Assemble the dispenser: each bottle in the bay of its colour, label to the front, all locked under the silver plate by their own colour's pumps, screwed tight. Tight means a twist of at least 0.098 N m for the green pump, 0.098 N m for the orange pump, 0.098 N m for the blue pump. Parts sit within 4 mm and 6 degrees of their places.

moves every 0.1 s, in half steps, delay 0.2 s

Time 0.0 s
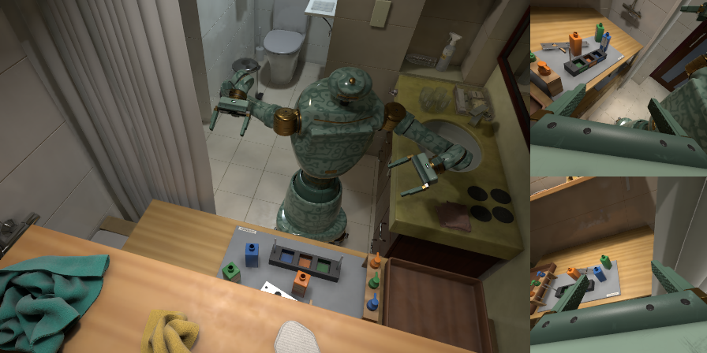C550 R468702473476540412404504528110e462730570 L625729440414549490479483596110e707746491

hold
R500490500 L500490502
R500474502 L503474503
R499444504498500500500 L512452516
R496414509496502499500 L524432534
R491394516494504499500 L539432555
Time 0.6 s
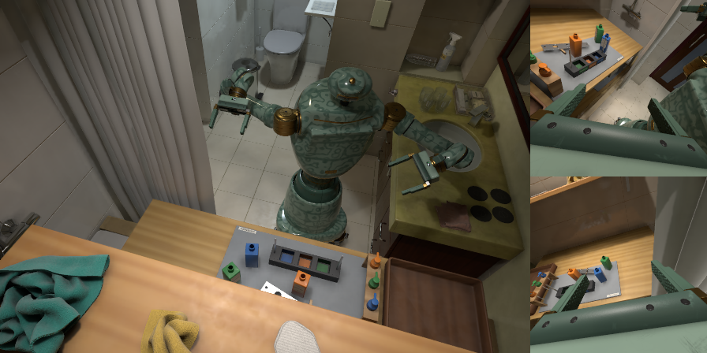C550 R468696473475540412404504528110e461726569 L626724441414549490479483596110e707743490

R487384525489506498500 L553446574
R481386537483508498500 L557466582
R476390550475510497500 L556480578
R469402564469510497500 L544492562
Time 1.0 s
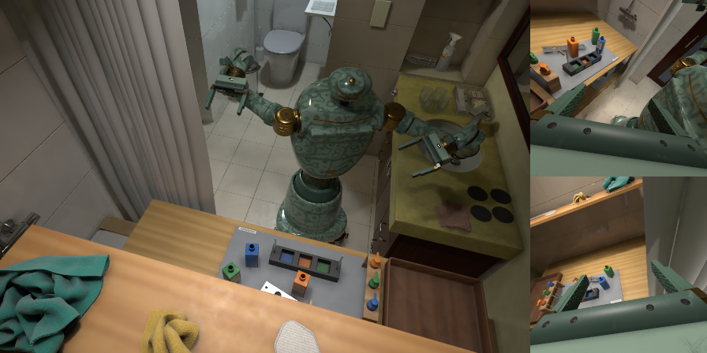C550 R465674478473534410405508532110e463713568 L635713455413549489478483596110e714738499

R463416574464512495500 L530498543
R459432583460512494500 L513500524
R457446587458510493500 L504500509
R459460587459508492500e491560506
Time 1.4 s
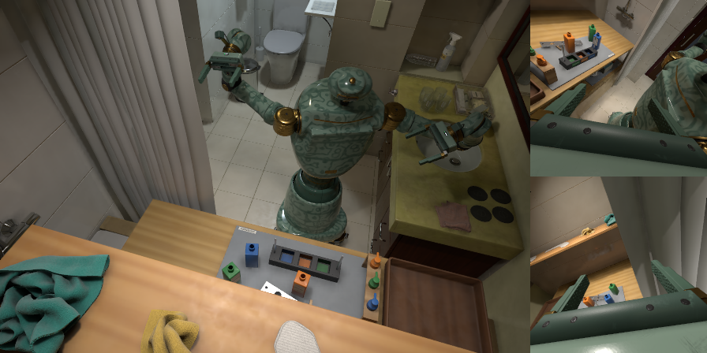C550 R458656493467513407408519535110e465715572 L642711464413549489479483596110e719738509

R460472580461506492500
R469484564468504495500 L500500500
R479492545479504496500
R489496525487502499500
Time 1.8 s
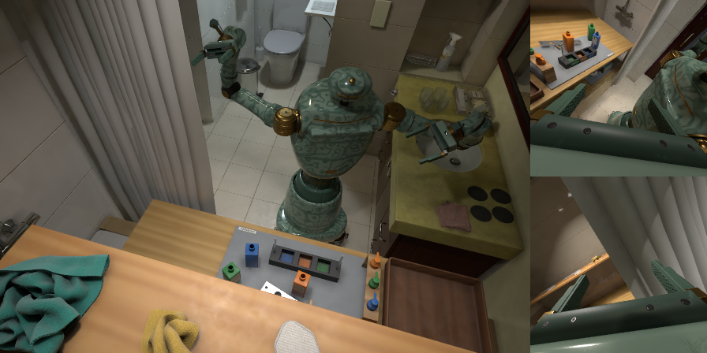C550 R450650509463490408411533532110e464727572 L642712464413549490479483596110e719738509

hold
hold
hold
hold
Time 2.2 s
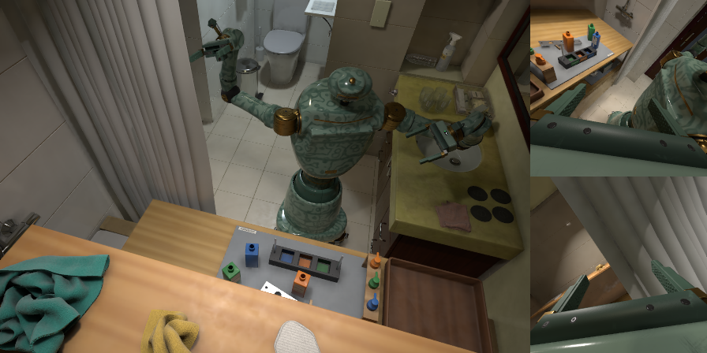C550 R449649512462485409412535531110e463730572 L642712464413549490479483596110e719738509

B501499498
B505496495
B510492489
B515487483
B520483478
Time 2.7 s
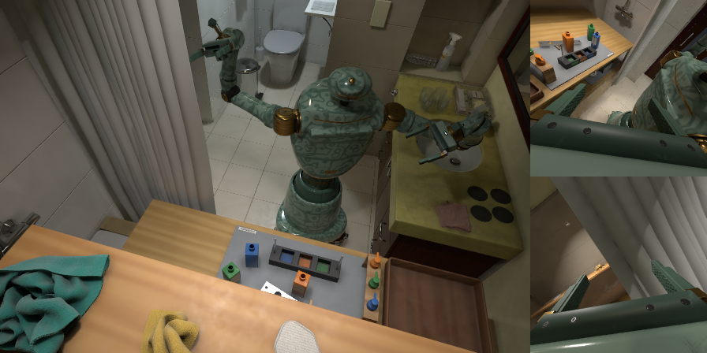C550 R448649513461485409412535532110e462729572 L641711463413549490480483596110e717738505

B524479473
B527476469
B529474466
R498500501 B532472463
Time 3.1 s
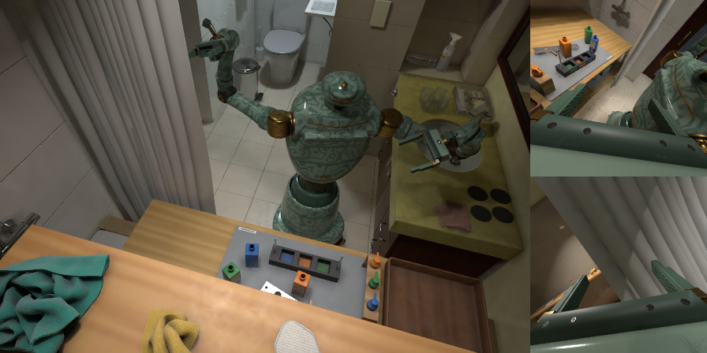C550 R437649512454485413415535539110e456729571 L625712448413549498488483598110e705738485

B534470461
B535469460
B534469461
B533470461
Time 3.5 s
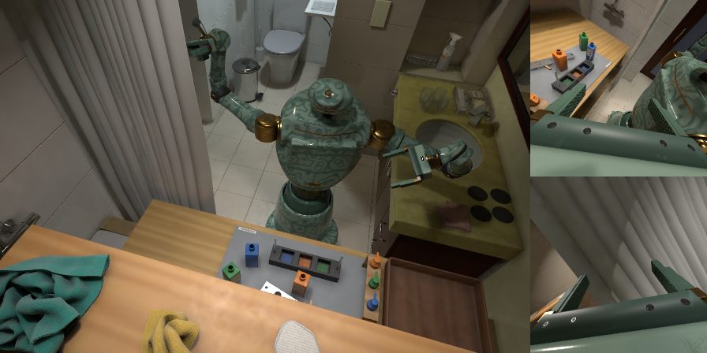C550 R424649514446485417419535547110e448729570 L605712431413549506497483598110e686738457

B532471463
B530473466
B527476469
B524480473
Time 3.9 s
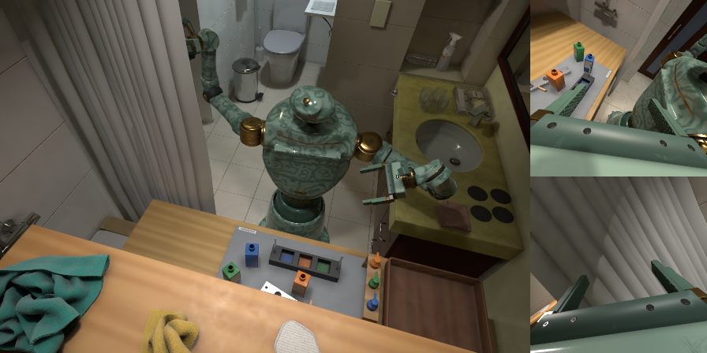C550 R409649517437485424425535555110e439729570 L580712415414549516508483598110e664738433

B520483477
B515487483
B510491489
B505496495
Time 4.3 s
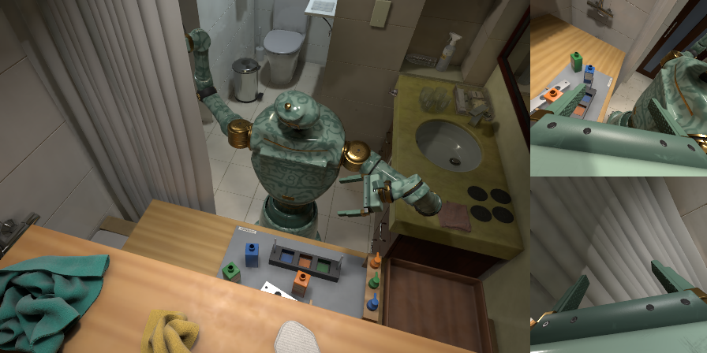C550 R399649520432485429429535561110e434729571 L562712405416549522515483597110e649738418

hold
hold
hold
hold
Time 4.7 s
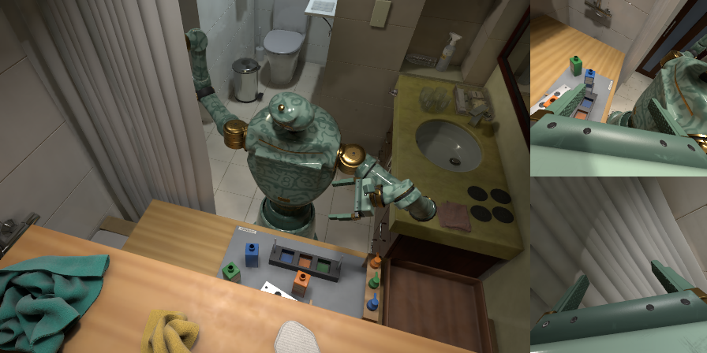C550 R398649520431485430430535562110e433729571 L559712404416549523517483597110e646738416

hold
hold
hold
E512501
E538502
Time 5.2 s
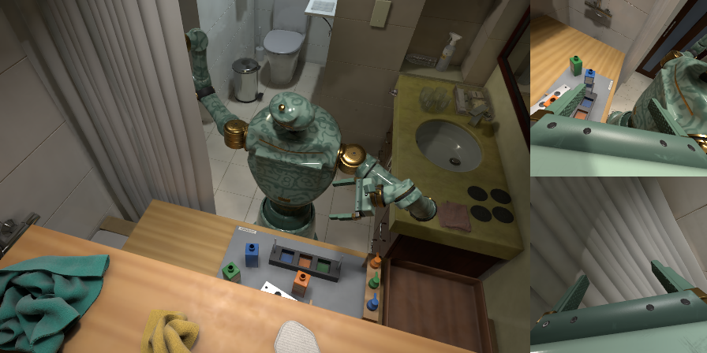C550 R398649521431485430430535562110e433729571 L559712404416549523517483597110e646738416

E571505
E597506
E605507
E591506
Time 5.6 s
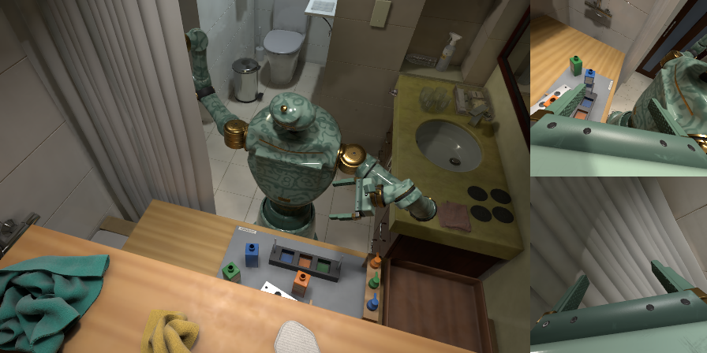C550 R398649520431485430430535562110e433729571 L559712404416549523517483597110e646738416

E560504
hold
hold
hold
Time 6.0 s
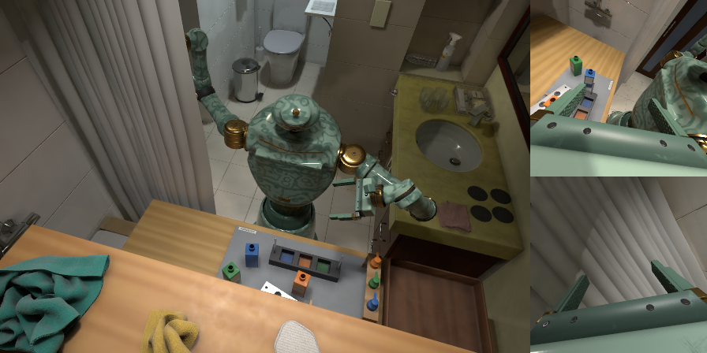C550 R398649520431485430430535562110e433729571 L559712404416549523517483597110e646738416

hold
hold
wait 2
R500490504e510490510 L500488502e500490502
R502474508e521474521 L502470504e498474506
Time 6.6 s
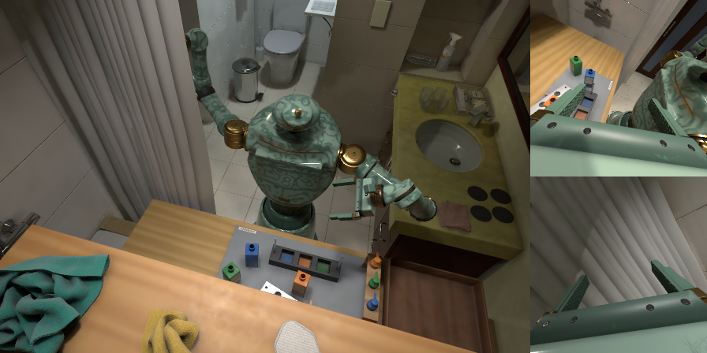C550 R398649520431485430430535562110e433729571 L559712404416549523517483597110e646738416

R502456510498500500500e525456527 L502454506498500500500e498456508
R502448506e525446527 L502446506e494452506
R500448498e521442525 L500446500e492450504
R498452494e519444523 L498454496e496452506
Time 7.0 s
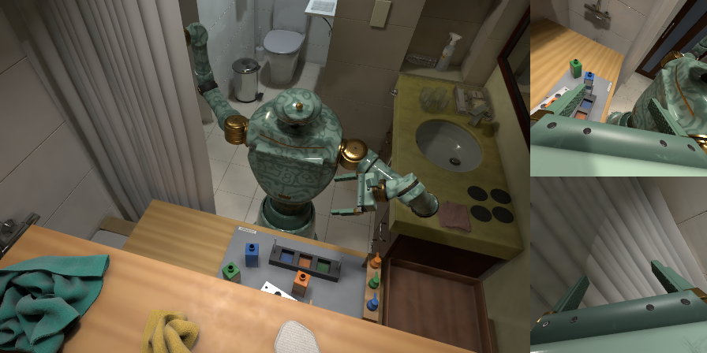C550 R398640522431484430430536561110e438721575 L559701405416549523517484597110e646730417

R498464494e515456519 L498468496e501458512
R500482496502500500500e515474515 L498484496502500500500e502476508
Re510490508 L500496498e500492504
L500502498
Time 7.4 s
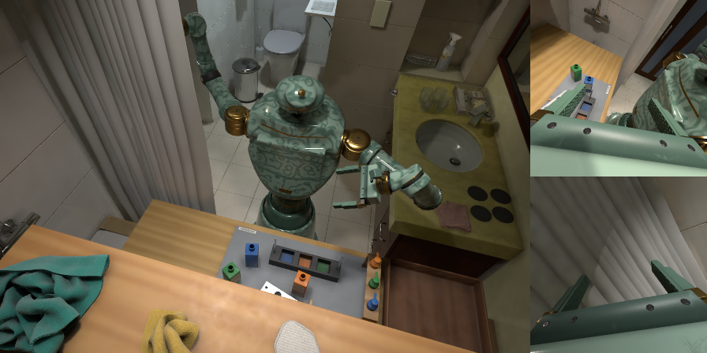C550 R398634521431485430430536562110e441712580 L559696404416549523517483597110e645722419

hold
R500498502
L500498502
L490508498498500498500
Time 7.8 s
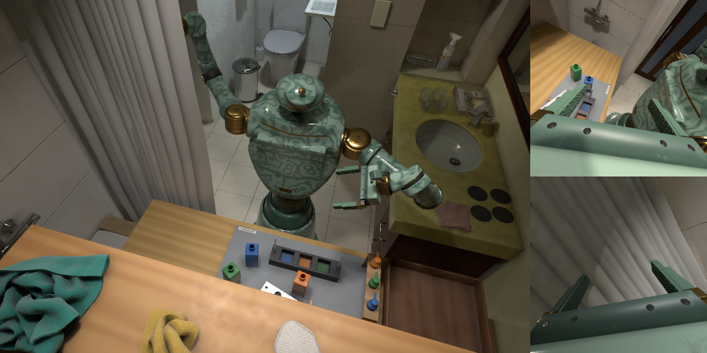C550 R398634520431485430430535562110e442712580 L559696404416549523517482597110e645722419

L478522495498500494500
L462538494495498488500
L447552490493498482500
L435566489493498480500
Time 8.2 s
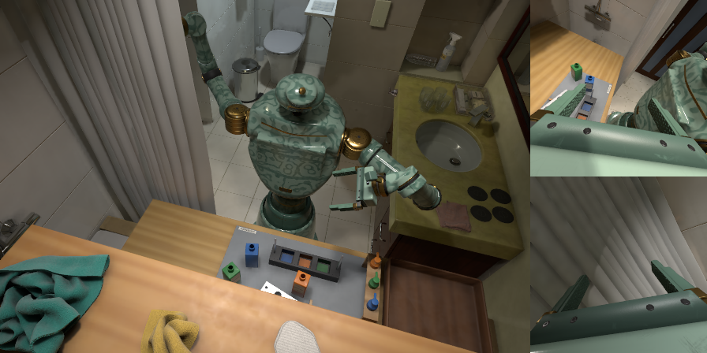C550 R398634520431485430430535562110e442712580 L554701403418553522515483597110e643723417

L427574485493498478500
L423580486491496476500
L423580486489496476500
L423578486491496476500
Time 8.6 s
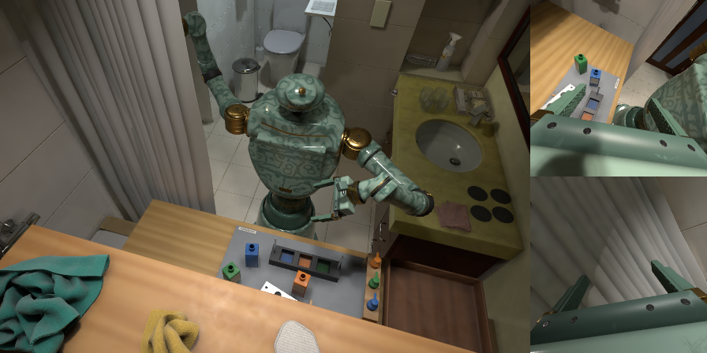C550 R398634520431485430430535562110e442712580 L540716400427566518512486598110e633724410

L425578486491498476460
L427578485491498476460
L427578485491496478470
L429578485491496478500
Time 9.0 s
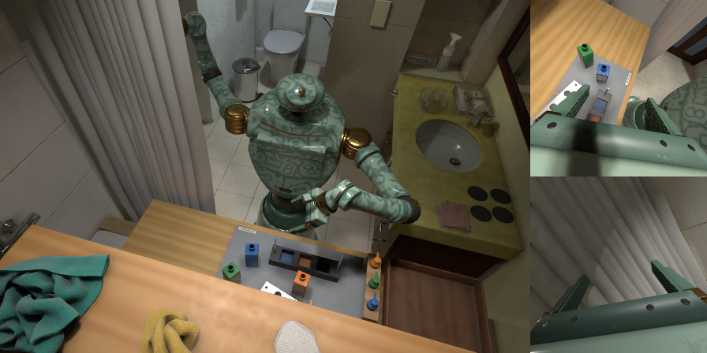C550 R397634520430485430430535562110e442712580 L524732397439579513509491599070e619724403

L429578485491496478500
L431578485491496478500
L433578485491496480500
L443574487491498482500
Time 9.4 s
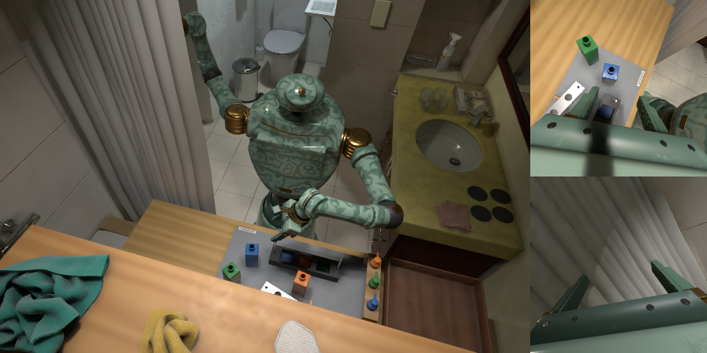C550 R397634520430485430430535562110e442712580 L507751394454589506505496600068e603724399

L451568488491498486500
L468550492494498490500
L484532497
L494516498500498498500
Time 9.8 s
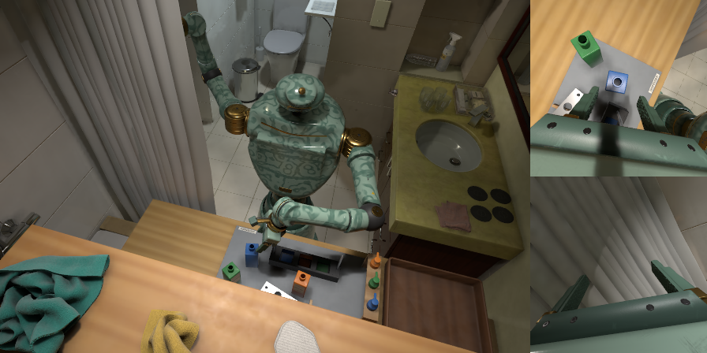C550 R397634520430485430430535562110e442712580 L499763392462593501504500600068e590726398

L498508500
hold
L500500500
hold
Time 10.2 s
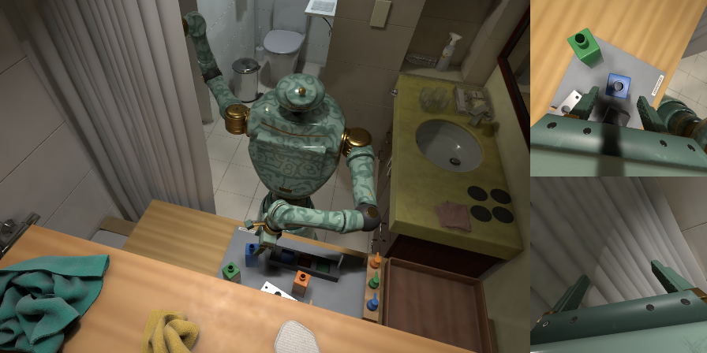C550 R397634520431485430430535562110e442712580 L498765392463593501503500600068e589727398

hold
L498510498
L494522498
L486542501
L480554501498500500500
L480552501e482536509
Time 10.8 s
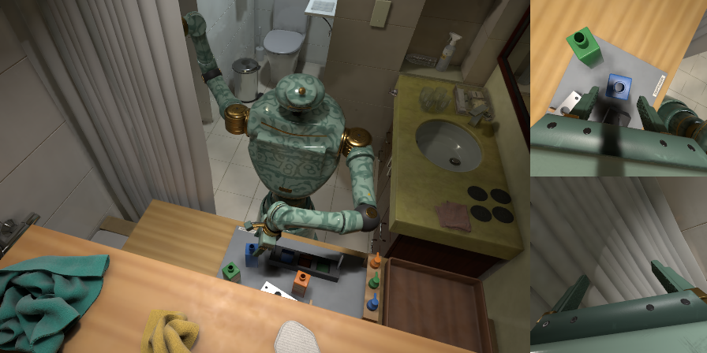C550 R398634520431485430430535562110e442712580 L497768391463593501503500600068e588729399

L484542501
L490528500
L494518500
L496508500
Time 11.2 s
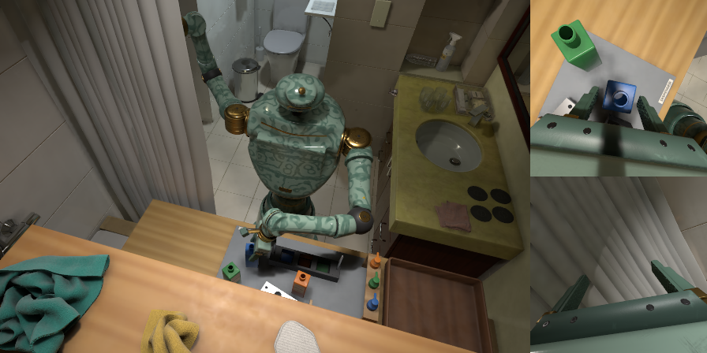C550 R397634520431485430430535562110e442712580 L493779391463593500503501600068e585735400

L498504500
hold
hold
L500500502500500500474
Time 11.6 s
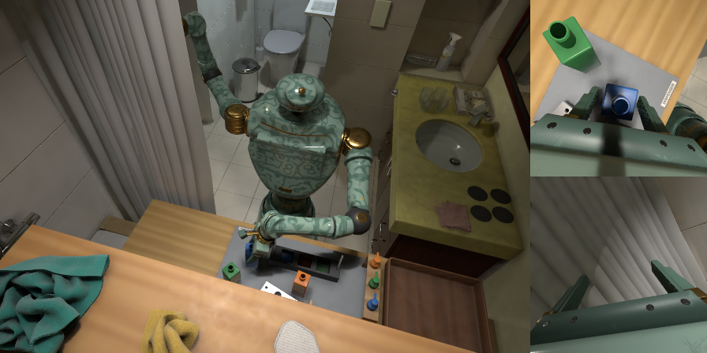C550 R397634520431485430430535562110e442712580 L493781391463593500503501600068e584736401

hold
hold
hold
hold
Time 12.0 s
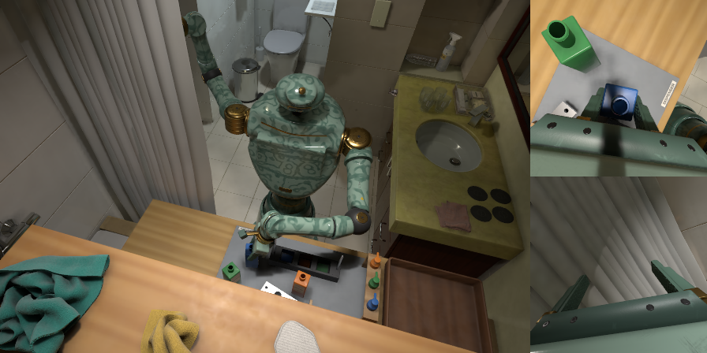C550 R397634520431485430430535562110e442712580 L493781391463593500503501600047e584736401

hold
L500484500
L500464500
L502432500
L502408500500498500500
L504388500500496500500
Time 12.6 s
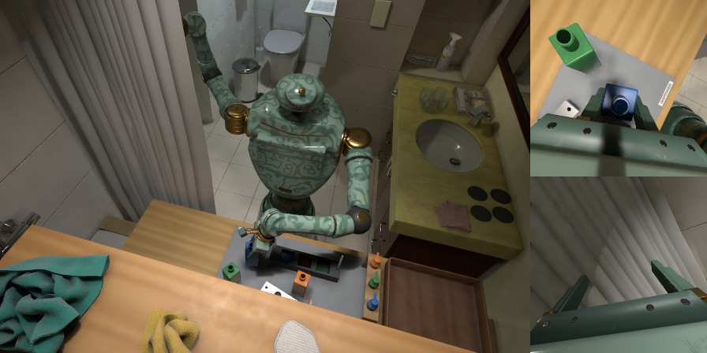C550 R397634520431485430430535562110e442712580 L493774391463593500503501600047e584732400

L506382502500492500500
L512382501500486498500
L520394501500480498500
L528426499500470500500e516462499
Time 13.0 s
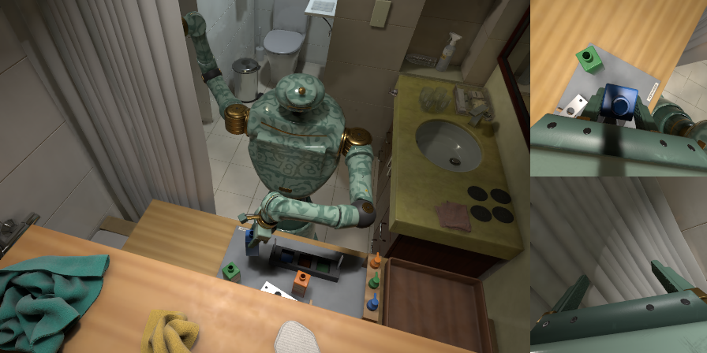C550 R397634520431485430430535562110e442712580 L494750391463593498497501600047e584717398

L538460500500458500500
L550484500500444500500
L560496499500434500500
L564500499500430500500
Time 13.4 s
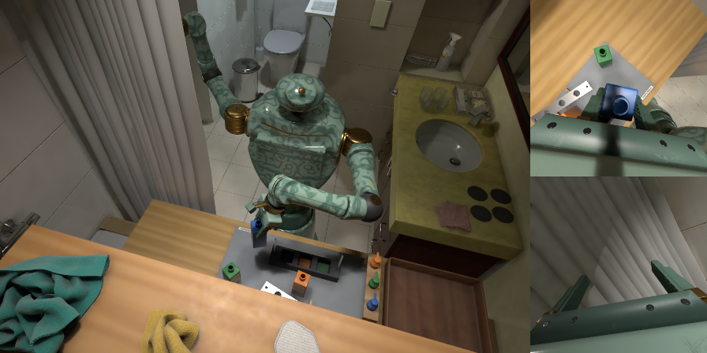C550 R397634520431485430430535562110e442712580 L503739391466593485463501593047e589711398

L566500501500428500500
L566500501500428500500
L566504501500430498500
L560512501500436498500
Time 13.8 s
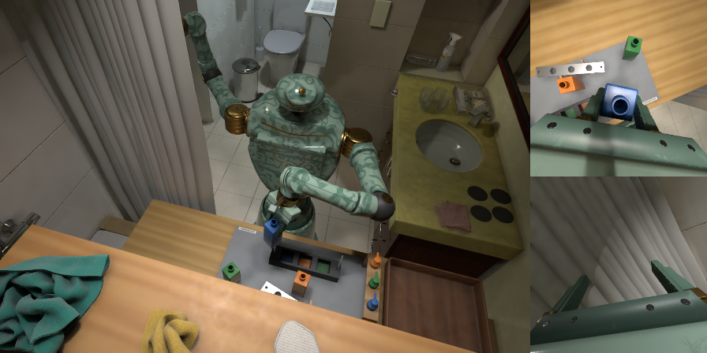C550 R397634520431485430430535562110e442712580 L515739391475592471426501567047e597709398

L550526504500446498500
L538556502502460500500e516516501
L526586503502472500500e516530499
L516598501500484500500e512536499
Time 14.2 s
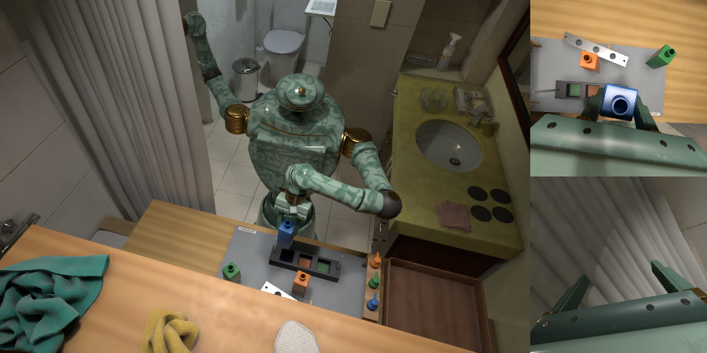C550 R397634521431485430430535562110e442712580 L526747392489593464405501531047e601709399

L508588502500492500500e508532500
L502560502e504520500
L500534502e502508500
L500516500
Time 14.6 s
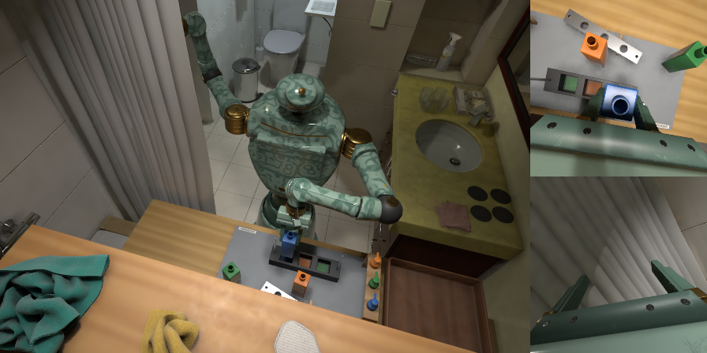C550 R397634520431485430430535562110e442712580 L528763392491593463403501526047e603716398

L500508500
hold
hold
hold
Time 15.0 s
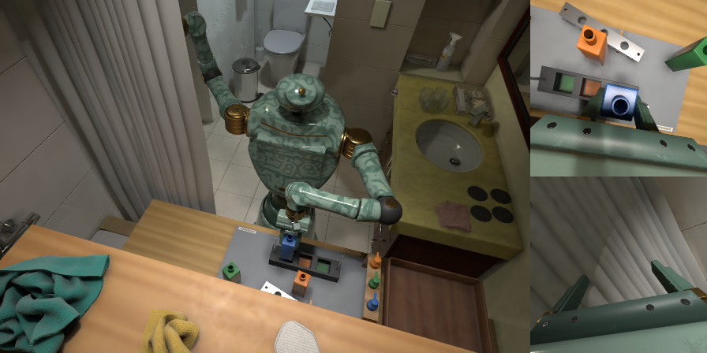C550 R397634520431485430430535562110e442712580 L528765392491593463403501526047e603716398

hold
L500506502
L500514502500500498500
L500520502
L500522500
L500524500
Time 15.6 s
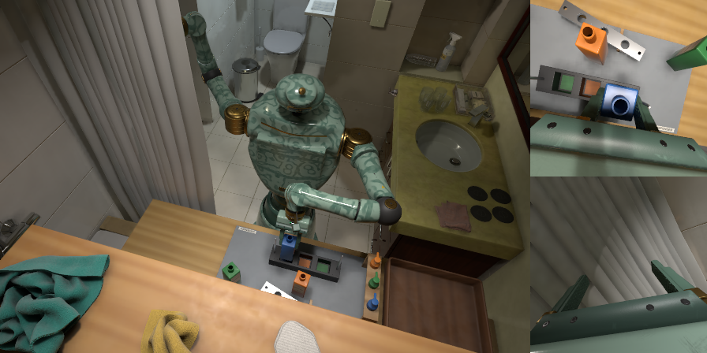C550 R397634520431485430430535562110e442712580 L528768392492593463403502526047e603717398

L500528500e502506500
L502530502
L500528502e500504500
L500524500
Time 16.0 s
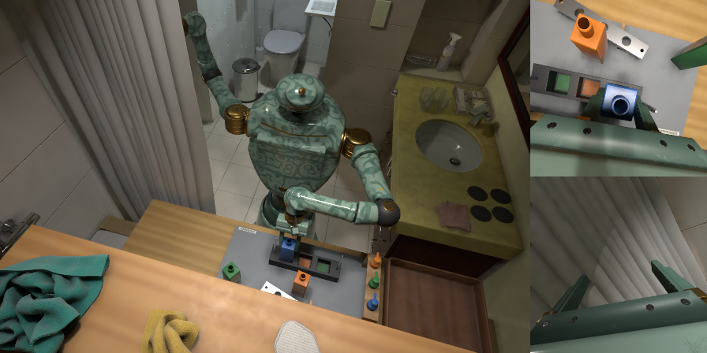C550 R397634520431485430430535562110e442712580 L528774392492593463404502526047e603720398

L500518500
hold
hold
hold
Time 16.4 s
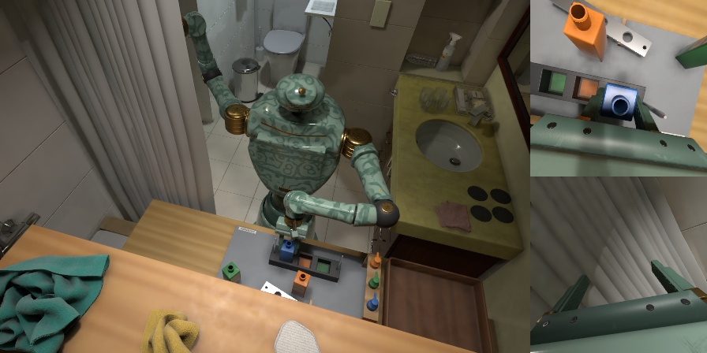C550 R398634520431485430430535562110e442712580 L528778392492593463404502526047e603721399

L500500500500500500510
L500500500500500500507
hold
hold
L500496502
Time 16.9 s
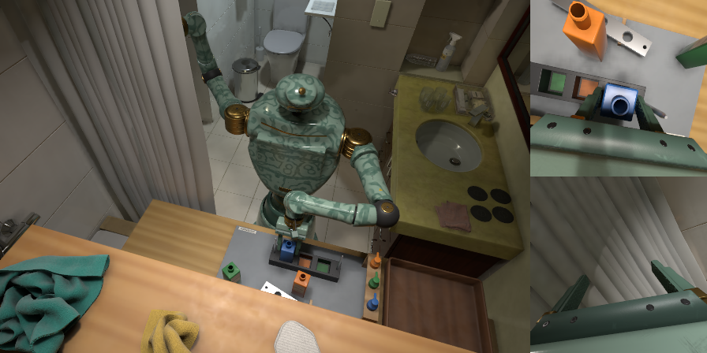C550 R398634520431485430430535562110e442712580 L528778392492593463404502526054e603721399

L502486506
L503470512
L503444520
L497422524500504500500
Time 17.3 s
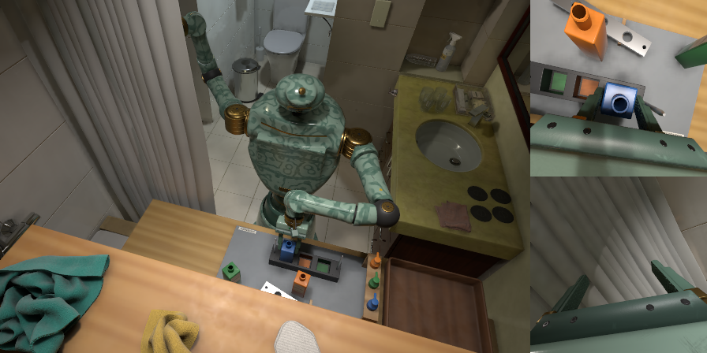C550 R397634520431485430430535562110e442712580 L528775393492593463404502526054e603719398

L473422513502512500500
L444438493502522500500
L416462470502530500500
L398482455502534502514
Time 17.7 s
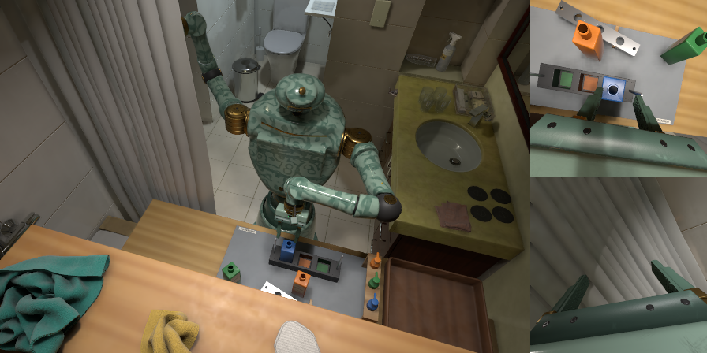C550 R398634521431485430430535562110e442712580 L522760395489593465406501534054e599711398

L391494447500536502500
L391498443498538502500
L391502443498538504500
L395506447498536506500
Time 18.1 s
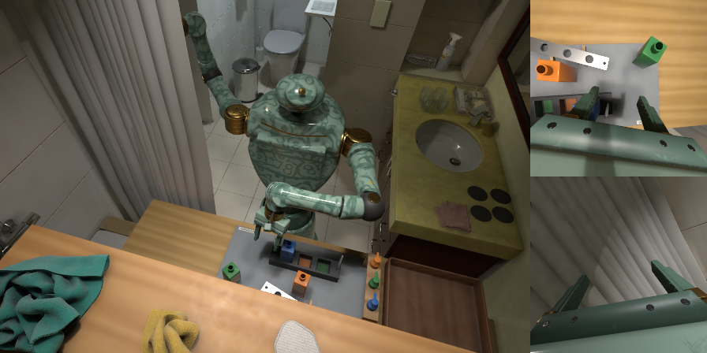C550 R397634520430485430430535562110e442712580 L501758385480593470418501557068e584711398

L410520454496530506500
L428530461496524504500
L457532476496514502500
L481524489496506502500
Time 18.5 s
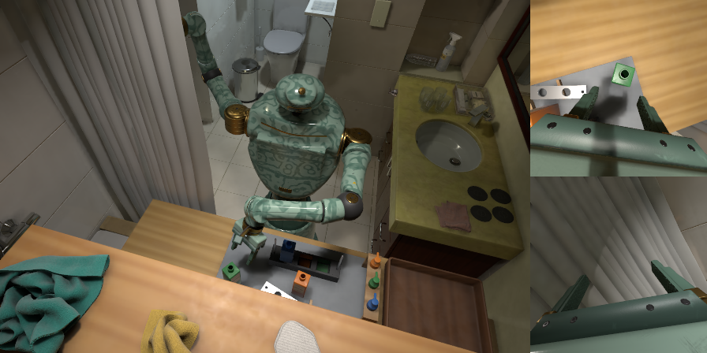C550 R397634520430485430430535562110e442712580 L482761375472593474432500573068e569715401

L496516496498502502500
L500508498
L500504500
hold
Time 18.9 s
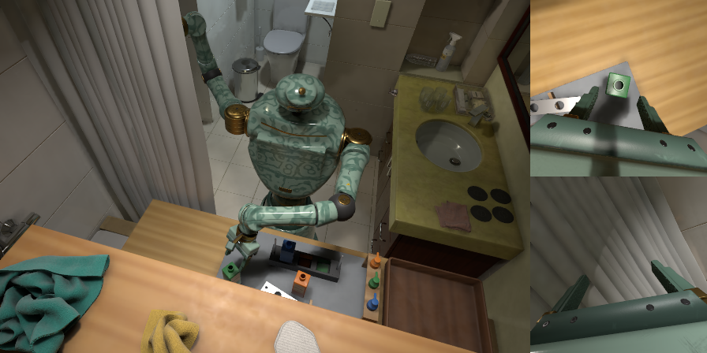C550 R398634520431485430430535562110e442712580 L480765374471592474434500575068e567717402

hold
hold
L500510498
L496524494
L489542488498500500500
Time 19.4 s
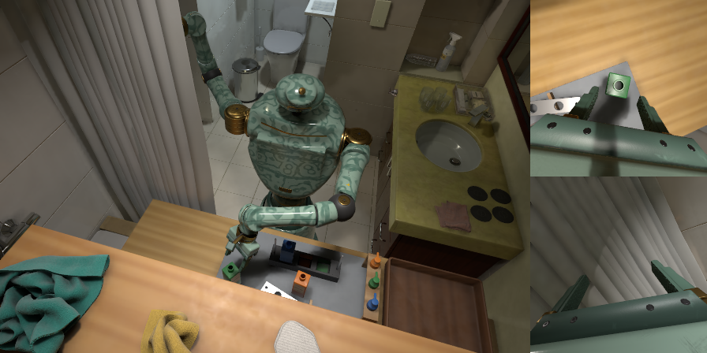C550 R397634521431485430430535562110e442712580 L479767374471592474434500575068e567718402

L483552485
L483552485
L487540487
L492528492
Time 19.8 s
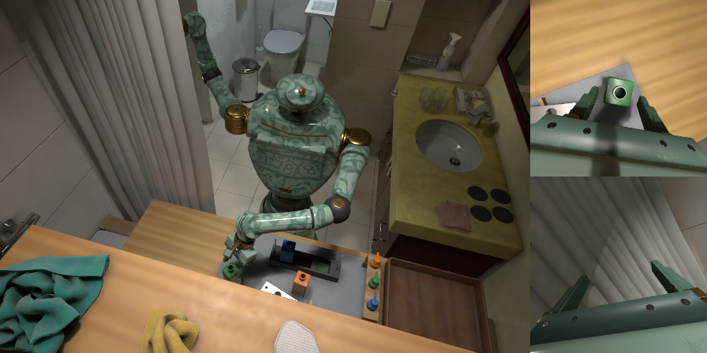C550 R397634520431485430430535562110e442712580 L477776371471592474434501575068e563723404

L496516496
L498510498
L498504498
hold
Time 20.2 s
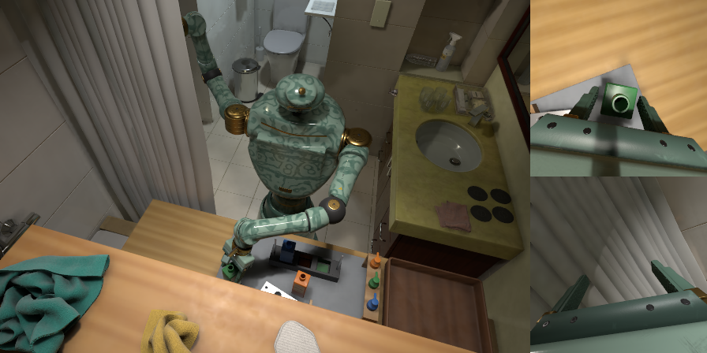C550 R397634520431485430430535562110e442712580 L475780370471592473434501575068e561726405

hold
L500498500500500500474
hold
L500500500
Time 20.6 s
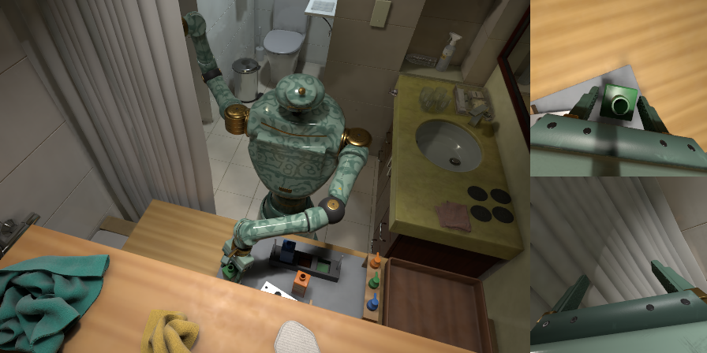C550 R397634520431485430430535562110e442712580 L475780370471592473434501575068e560726405

hold
hold
L502500500
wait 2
L502484500
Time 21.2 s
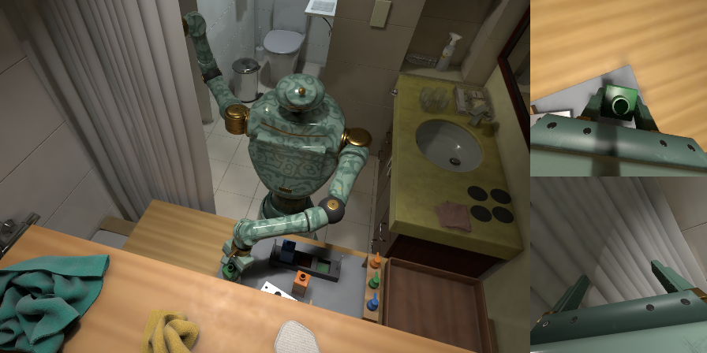C550 R397634520431485430430535562110e442712580 L475780369470592474434500575047e561726405

L502464502
L506432502500496500500
L516408503500488500500
L536396504500476500500
